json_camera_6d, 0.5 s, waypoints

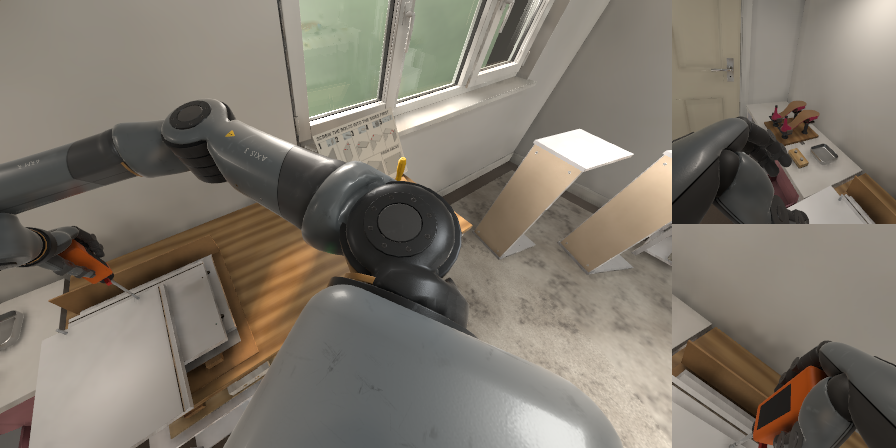R -563 94 525, -2 65 76, -54 -65 54, 35, tips 5 22 122, 26 70 125, 6 77 124, -14 67 121. L -498 247 248, -26 -4 96, 93 -28 24, 49, tips 17 -14 124, 27 -80 125, 6 -80 125, -16 -81 121. Base. Head -64 49. Camera 1486, 0 -65 -76
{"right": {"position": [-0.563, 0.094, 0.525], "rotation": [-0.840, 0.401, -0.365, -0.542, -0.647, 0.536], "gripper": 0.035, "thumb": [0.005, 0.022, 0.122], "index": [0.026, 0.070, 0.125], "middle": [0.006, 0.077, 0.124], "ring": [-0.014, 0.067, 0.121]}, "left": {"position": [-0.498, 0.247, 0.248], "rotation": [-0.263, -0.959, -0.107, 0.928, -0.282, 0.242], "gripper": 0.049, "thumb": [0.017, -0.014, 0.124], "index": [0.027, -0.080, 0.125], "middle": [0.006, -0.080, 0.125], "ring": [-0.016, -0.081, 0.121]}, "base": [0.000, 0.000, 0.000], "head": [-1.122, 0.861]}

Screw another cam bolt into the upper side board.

{"right": {"position": [-0.563, 0.103, 0.538], "rotation": [-0.846, 0.398, -0.355, -0.533, -0.646, 0.547], "gripper": 0.019, "thumb": [0.019, 0.056, 0.112], "index": [0.024, 0.050, 0.118], "middle": [0.006, 0.063, 0.122], "ring": [-0.014, 0.067, 0.121]}, "left": {"position": [-0.501, 0.246, 0.250], "rotation": [-0.265, -0.959, -0.104, 0.928, -0.283, 0.241], "gripper": 0.049, "thumb": [0.017, -0.014, 0.124], "index": [0.026, -0.080, 0.125], "middle": [0.006, -0.080, 0.125], "ring": [-0.016, -0.081, 0.121]}, "base": [0.000, 0.000, 0.000], "head": [-1.121, 0.860]}
